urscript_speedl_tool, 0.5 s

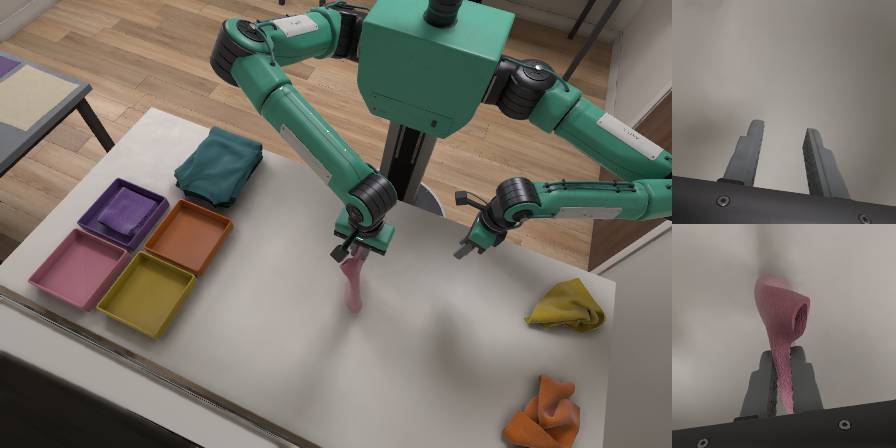R 84 791 387, 0 100 0, -91 0 42, 12. L 345 867 441, -25 97 -5, 52 18 83, 34. Base. Camera 1049, 3 86 50, 100 -4 0

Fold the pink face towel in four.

speedl(in_tool([0.019, -0.001, -0.062, 0.00, 0.00, -0.01]), a=5) # right
rq_move(236) # right
speedl(in_tool([0.000, 0.000, 0.000, 0.00, 0.00, 0.00]), a=5) # left
rq_move(176) # left
set_base([0.000, 0.000, 0.000])
